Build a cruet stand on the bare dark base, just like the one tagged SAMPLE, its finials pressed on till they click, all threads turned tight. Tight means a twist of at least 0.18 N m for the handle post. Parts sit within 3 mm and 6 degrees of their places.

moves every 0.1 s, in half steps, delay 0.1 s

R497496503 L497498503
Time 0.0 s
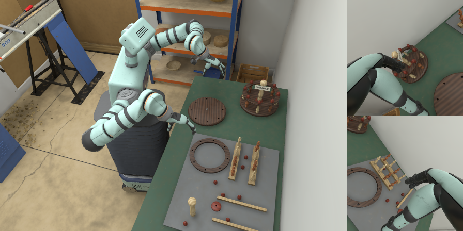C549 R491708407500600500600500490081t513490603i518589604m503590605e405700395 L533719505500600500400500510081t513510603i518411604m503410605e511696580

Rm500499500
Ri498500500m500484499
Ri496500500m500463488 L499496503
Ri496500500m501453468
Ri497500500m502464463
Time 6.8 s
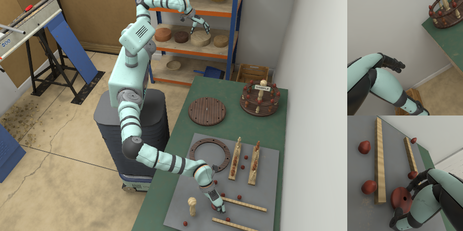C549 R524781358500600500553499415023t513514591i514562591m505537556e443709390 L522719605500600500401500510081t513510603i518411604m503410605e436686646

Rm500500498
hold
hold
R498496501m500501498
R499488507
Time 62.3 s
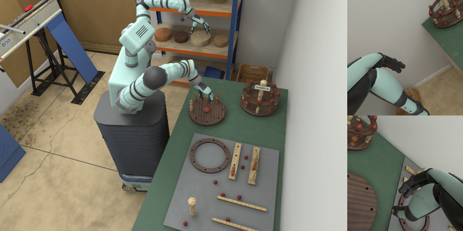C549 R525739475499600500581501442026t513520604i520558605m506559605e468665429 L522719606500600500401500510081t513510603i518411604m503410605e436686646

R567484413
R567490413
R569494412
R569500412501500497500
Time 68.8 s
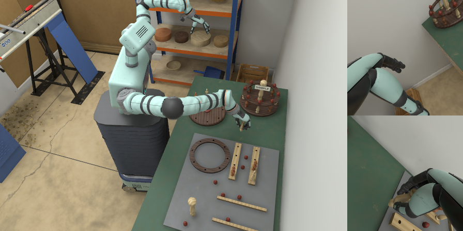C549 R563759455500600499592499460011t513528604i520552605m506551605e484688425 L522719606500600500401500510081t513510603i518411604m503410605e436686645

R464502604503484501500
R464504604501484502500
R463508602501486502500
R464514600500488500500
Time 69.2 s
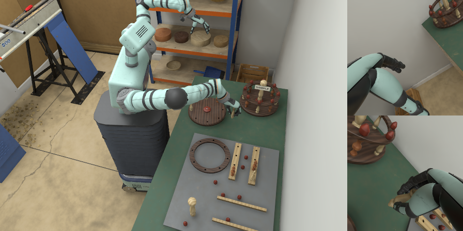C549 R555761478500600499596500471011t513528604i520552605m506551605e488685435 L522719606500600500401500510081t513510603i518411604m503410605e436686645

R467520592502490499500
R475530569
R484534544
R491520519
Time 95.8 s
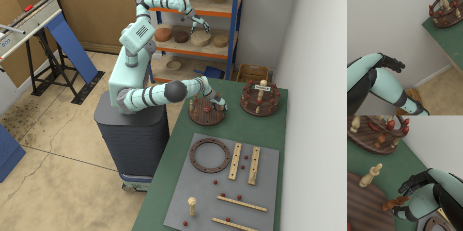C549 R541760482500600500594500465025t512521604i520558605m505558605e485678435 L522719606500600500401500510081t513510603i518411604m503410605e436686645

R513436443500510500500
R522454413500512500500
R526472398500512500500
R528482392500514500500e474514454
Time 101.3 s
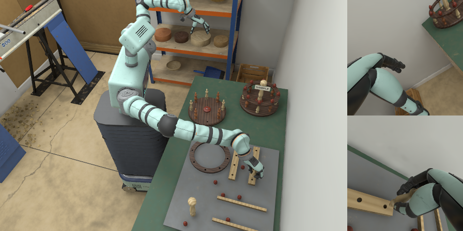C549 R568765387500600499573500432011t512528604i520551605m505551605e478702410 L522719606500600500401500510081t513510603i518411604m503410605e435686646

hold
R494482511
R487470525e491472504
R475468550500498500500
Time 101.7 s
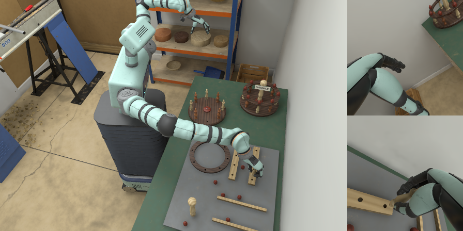C549 R567763389500600499573500432011t512528604i520551605m505551605e477699410 L522719605500600500401500510081t513510603i518411604m503410605e435686645

R463472572500496500500
R455480589500496500500
R452488596503496501500e475478491
R451496599503496501500e482486494
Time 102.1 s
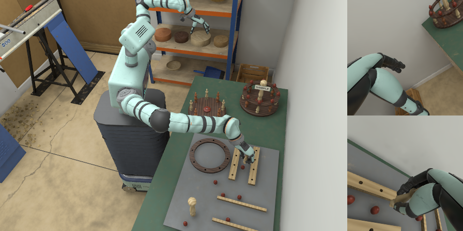C549 R558759407501600499575499434011t512528604i520551605m505551605e470691408 L522719606500600500401500510081t513510603i518411604m503410605e436686645

R451500599501496502500
R453500600501496502500
R453498600501496502500
R451500601501494502500
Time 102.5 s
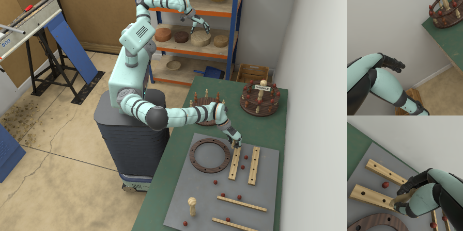C549 R548759429501600499577499436011t512528604i520551605m505551605e469687409 L522719606500600500401500510081t513510603i518411604m503410605e436686645

R449502600
R451502599503496501500
R453502600503496501500e526472541
R451504601501496502500
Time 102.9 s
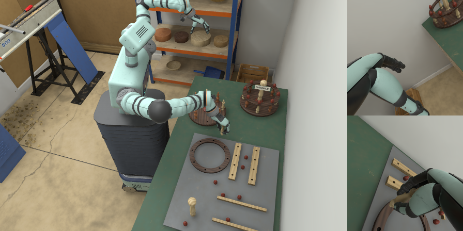C549 R537760450501600500579499439011t512528604i520551605m505551605e473682416 L522719606500600500401500510081t513510603i518411604m503410605e436686645

R452508598501496502500
R454514596501496502500
R455520589501496502500
R465530567
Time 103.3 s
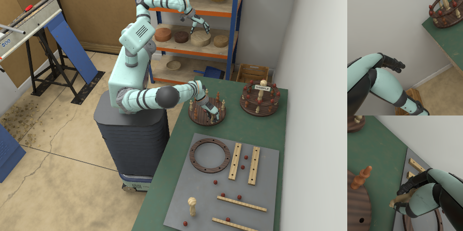C549 R527764471500600499581500441011t512528604i520551605m505551605e481678430 L522719606500600500401500510081t513510603i518411604m503410605e436686646

R477534542
R489520520502500499500
R495504504
R497498497
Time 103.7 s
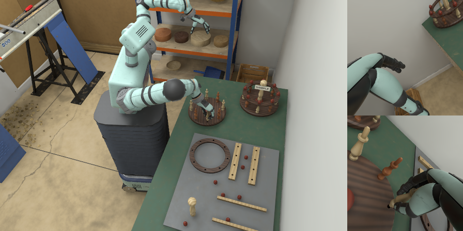C549 R525769477500600500581500441011t512528604i520551605m505551605e485679436 L523719606500600500401500510081t513510603i518411604m503410605e436686645

hold
hold
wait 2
R498498496
hold
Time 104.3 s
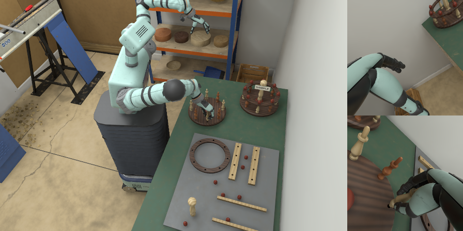C549 R525769477500600500581500441011t512528604i520551605m505551605e485679436 L522719606500600500401500510081t513510603i518411604m503410605e436686645

hold
hold
R497502497t499512497
R497506497
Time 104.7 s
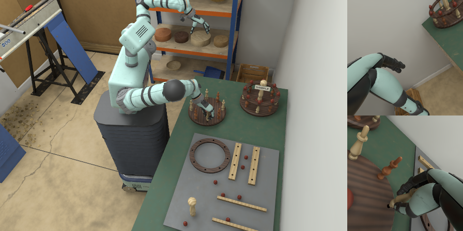C549 R525769477500600500581500441011t512528604i520551605m505551605e485679435 L522719606500600500401500510081t513510603i518411604m503410605e436686645

R498508496
R498508496
R497508499t501510496i499495498m501495498
R495512498t501507498i499496499m501496499
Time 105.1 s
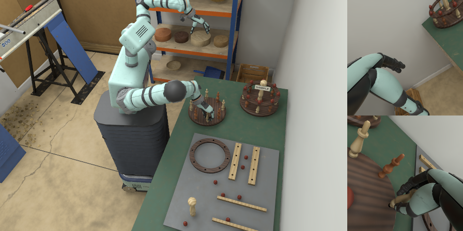C549 R525771477500600500581500441011t511528605i520550605m505551605e486680435 L522719606500600500401500510081t513510603i518411604m503410605e436686645

R497516497t501507498i499498499m501497500
R498516496t502510497i499497499m500496499
Rt502510497i499497499m499495498
Rt502508498
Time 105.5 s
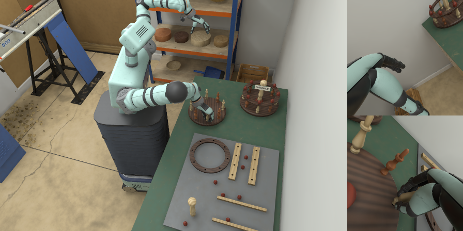C549 R525774476500600500581500441006t512530604i519549604m506550605e488682436 L523719606500600500401500510081t513510603i518411604m503410605e436686646

Rt502506498
Rt501505499i500498500m500496499
Rt500502499i501500500m500498499
R499492498t500501499m500499499
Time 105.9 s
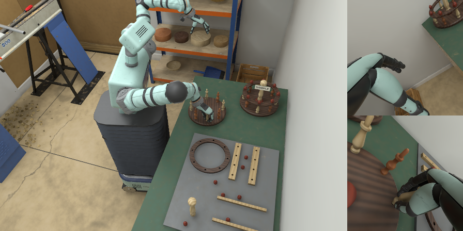C549 R524774476500600500581500441006t512530604i519549605m505549605e487682436 L522719606500600500401500510081t513510603i518411604m503410605e436686645

R499486498
R497486499t499500500i500501500
Rt500504499i499498499
Rt500509498i499496499m500496499
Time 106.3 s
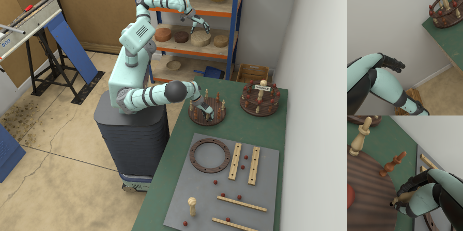C549 R524772476500600500581500441008t512529604i520549605m505549604e487681436 L522719606500600500401500510081t513510603i518411604m503410605e436686645

Rt500508498i499497499m500497499
R498500496m500496499
R498504496t500505499i500498500m500497499
R497508497t500503499i500499500m500498499
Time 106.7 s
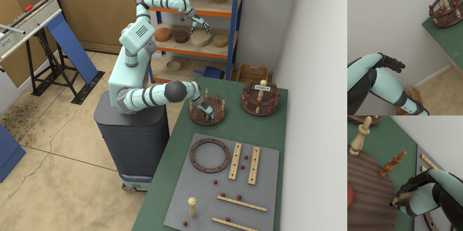C549 R524773476500600500581500441006t511530604i520549604m505549605e487681436 L522719606500600500401500510081t513510603i518411604m503410605e436686645

R497510497t500502499i500500501
R497508497t500501499m500499499
R497508499
R497510499t500501500
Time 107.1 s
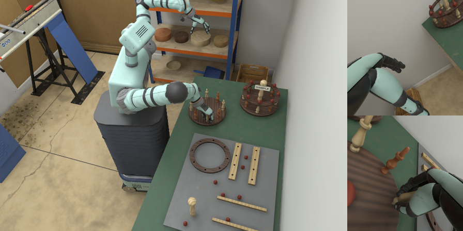C549 R524775476500600500581500441007t511529604i520549606m505549605e488682436 L522719606500600500401500510081t513510603i518411604m503410605e436686645

R499510498i500500499
R499508498t501501500
R497504499t501501500i500501500m500500501
hold
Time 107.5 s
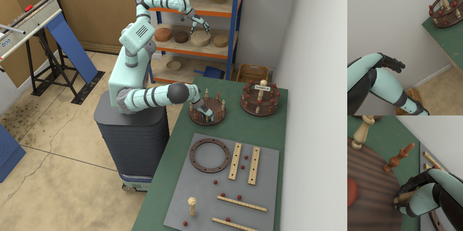C549 R524777476500600500581500441008t511529604i520549605m505549604e489684436 L522719606500600500401500510081t513510603i518411604m503410605e436686645

Rt501504499i500499500m500499500
hold
Rt500502500
Rt500501500i499500500m500499500
Rt500499500i500501500m500501500
Rt500498500i500502500m500502500
Rt500497500i500503500m500503500
Rt500497500i500504500m500504500
Rt501494500i500506500m500507500
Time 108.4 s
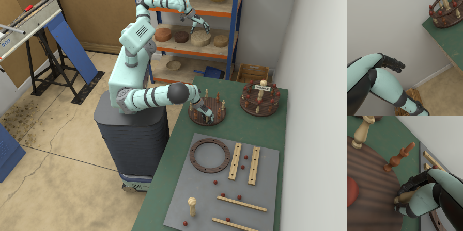C549 R524777476500600500581500441013t511527604i520553605m505551605e489684436 L522719606500600500401500510081t513510603i518411604m503410605e436686646

Rt501492500i500506500m500507500
Rt502491500
Rt501493500
R497494499t501498500
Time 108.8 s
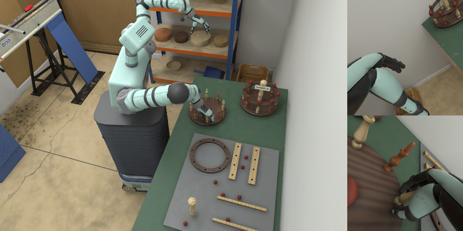C549 R524777476500600500581500441027t513519604i520558605m505558605e489684436 L522719606500600500401500510081t513510603i518411604m503410605e436686645

R497478499t500502500
R497456499
R499438498
R498426496t500497500i500504500m500504500
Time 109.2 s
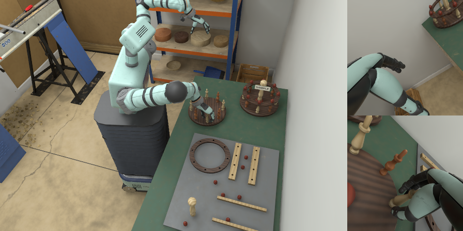C549 R524769476500600500581500441026t513520604i520559605m505558605e485679435 L522719606500600500401500510081t513510603i518411604m503410605e436686645

R495422493500496500500t500494500i500506500m500506500
R492426486500490500500
R483448459500478500500
R471474432500470500500
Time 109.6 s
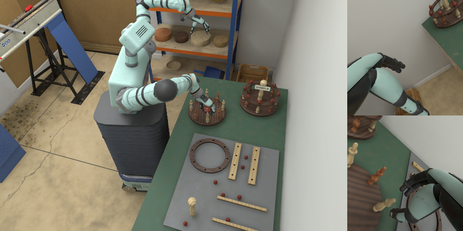C549 R523755472500600500586500449037t513514604i520564605m505564605e474674425 L522719606500600500401500510081t513510603i518411604m503410605e436686645

R465496417498466501500
R462508414498464501500
R462514416500466500500
R464518420500466500500
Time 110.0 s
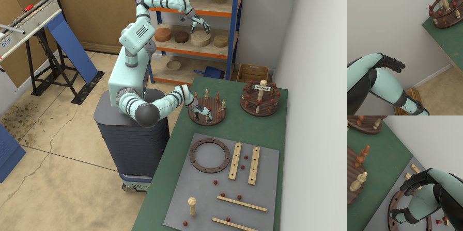C549 R516755456500600500595500470038t513514604i520565605m505564605e460682407 L522719605500600500401500510081t513510603i518411604m503410605e436686646

R464520420498464501500
R466520419499464503500
R466522419499466503500
R465524422500466500500
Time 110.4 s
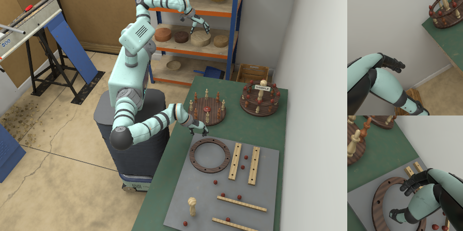C549 R509760439500600500600500496038t513514604i520565605m505564605e434697392 L522719606500600500401500510081t513510603i518411604m503410605e436686646

R465530423500470500500
R470536428498476501500
R476540447498486501500
R484540468
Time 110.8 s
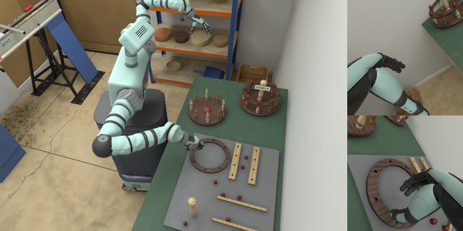C549 R502768423500600501599500516038t513514604i520565605m505564605e414706391 L522719605500600500401500510081t513510603i518411604m503410605e436686646

R494524485
R497506497
hold
hold
hold
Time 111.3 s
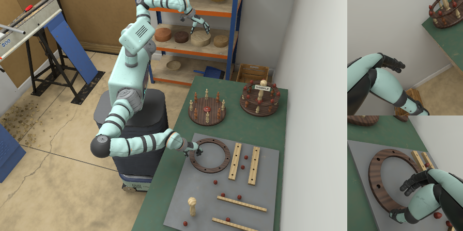C549 R501773420500600500599500517038t513514604i520565605m505564605e412707391 L522719605500600500401500510081t513510603i518411604m503410605e436686646

hold
hold
R499496503
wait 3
R496512500
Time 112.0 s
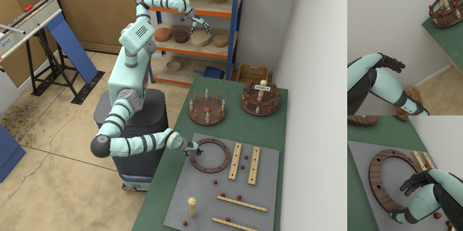C549 R501772420500600500599500517038t513514604i520565605m505564605e412707391 L522719605500600500401500510081t513510603i518411604m503410605e436686646

R496528500499500498500e515486500
R497534499e523482499
R498532501
R498518501
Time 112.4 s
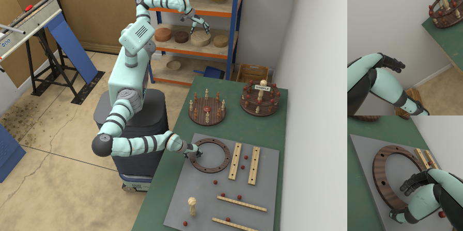C549 R501779420500600500599500517038t513514604i520565605m505564605e416704391 L522719605500600500401500510081t513510603i518411604m503410605e436686646

R496506502
hold
Rt500503500i500498500m500498500
Rt501505500i500496500m500496500
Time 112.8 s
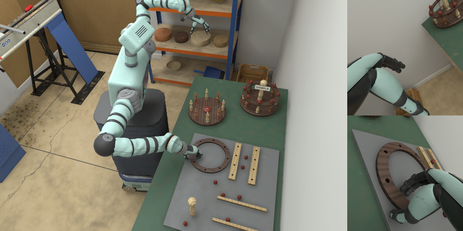C549 R501781420500600500599500517038t512514604i520565605m505564605e417704391 L522719606500600500401500510081t513510603i518411604m503410605e436686646

Rm500496500
Ri500495500m500496500
Rt500504500i500495500m500496500
Rm500496500
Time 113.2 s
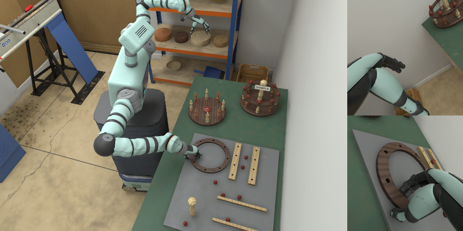C549 R501780420500600500599500517031t512517604i520561605m505559605e417704391 L522719606500600500401500510081t513510603i518411604m503410605e436686646

Rt500504500i500495500m500496500
Rt500505500i500495500m500496500
Ri500495500m500501500
Rt500505500i500494500
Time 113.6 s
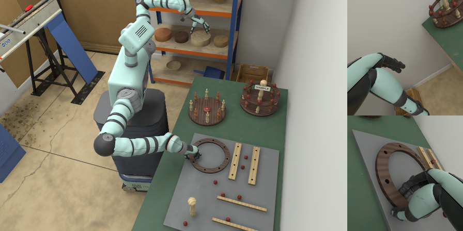C549 R501780420500600500599500517024t512519605i520557606m505556605e417704391 L522719606500600500401500510081t513510603i518411604m503410605e436686646

Rt500505500i500494500
Rt501500500i500493499
Rt500502500i500497499
Rt501512497i499492497m500495498
Rt502522493i498488496m500490497
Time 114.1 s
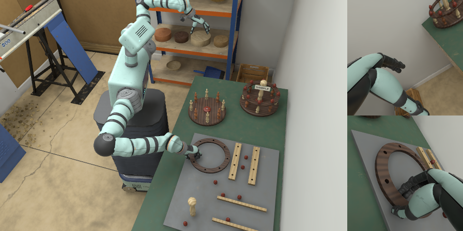C549 R501780420501600500599499517022t512521605i520554606m505557605e416704391 L522719606500600500401500510081t513510603i518411604m503410605e436686646

Rt503528489i498485495m499488495
R499498498m499490496
R499494498m499490496
R498488501
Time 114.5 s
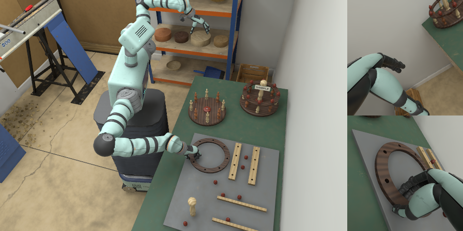C549 R501780420500600500599500517018t512523604i521553606m505555604e416704391 L522719605500600500401500510081t513510603i518411604m503410605e436686646

R498480501t502519494i498489497m500493498
R498474501t502518494
R498470501i498488496
R498472501
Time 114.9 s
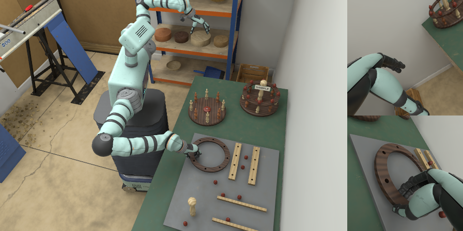C549 R501776420500600500599500517019t512524604i521554606m505556605e415704391 L522719605500600500401500510081t513510603i518411604m503410605e436686646

R498480501t503520493i497487495m499490496
Rt503523492i497486495m499489495
Rt504525490i497485494m499488494
Ri498484494
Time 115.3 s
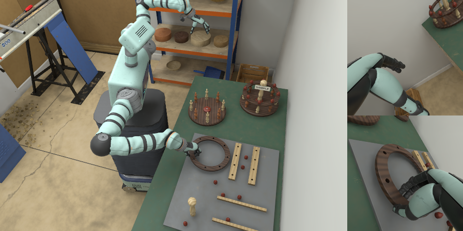C549 R501774420500600500599500517018t512524604i520554606m505556605e413705391 L522719605500600500401500510081t513510603i518411604m503410605e436686646

R498494501m500488495
R500480506499502498500
R504464514499506498500
R510450535499510498500
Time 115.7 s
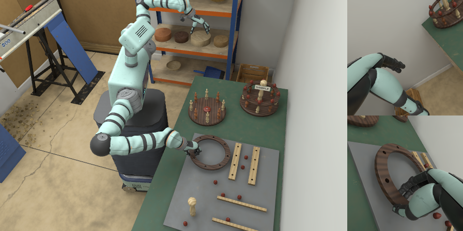C549 R501770421501600499599499515018t512524604i520554606m506556605e413704391 L522719605500600500401500510081t513510603i518411604m503410605e436686646

R517442556499512498500
R523438571498514496500
R524442577500514496500
R520454568501514497500
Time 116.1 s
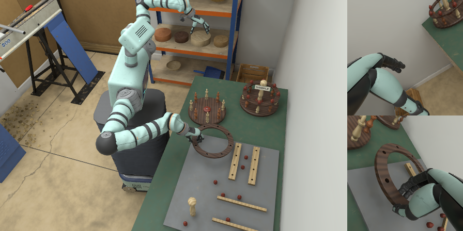C549 R506758435502600498600498505018t512524604i520554606m506556605e423701391 L522719605500600500401500510081t513510603i518411604m503410605e436686646

R517464556501510497500
R514470548501508497500
R513472547499508498500
R517466560498510496500
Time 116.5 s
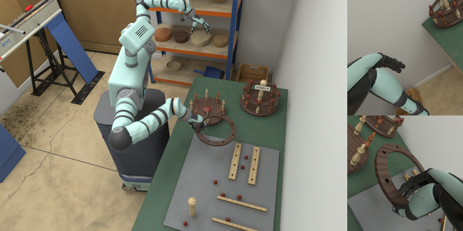C549 R510751447503600498600497498018t513524604i520554606m506556605e436696393 L522719605500600500401500510081t513510603i518411604m503410605e436686646

R520460578500514496500e594454536
R521458591500516496500e604444556
R518458599498516496500e602436572
R511464602498514496500e594434588
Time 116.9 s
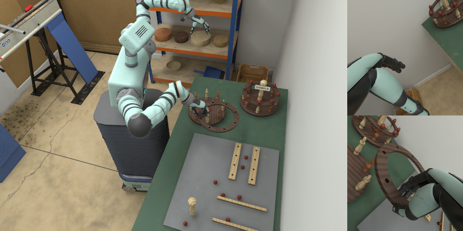C549 R515743466505600496599495486018t512524604i520554606m506556605e458684404 L522719605500600500401500510081t513510603i518411604m503410605e436686646

R506470602500516496500
R495480602501516497500
R485492598501514497500
R480502580500512496500
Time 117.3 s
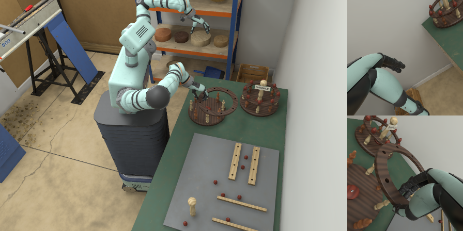C549 R515739486506600495597493476018t512524604i520554606m506556605e470673421 L522719606500600500401500510081t513510603i518411604m503410605e436686645

R477508560501510497500
R478510540501508497500
R478514531501506497500
R474526537500506500500
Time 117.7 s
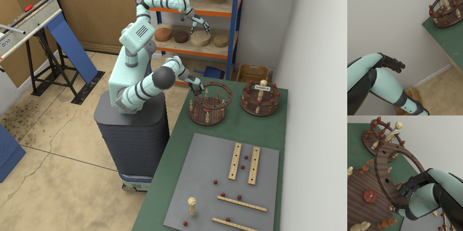C549 R510743499507600494594491468018t513524604i520554606m506556605e477665443 L522719606500600500401500510081t513510603i518411604m503410605e436686646

R471538545500508500500
R474546537
R483546522
R492528508
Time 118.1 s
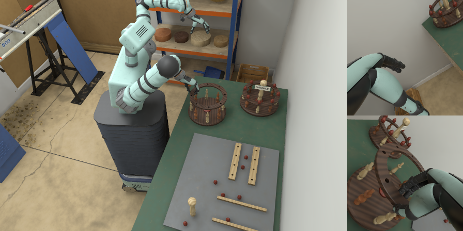C549 R505752507507600494593491465018t513524604i520554606m506556605e481666458 L522719606500600500401500510081t513510603i518411604m503410605e436686645

hold
hold
R497496497
hold
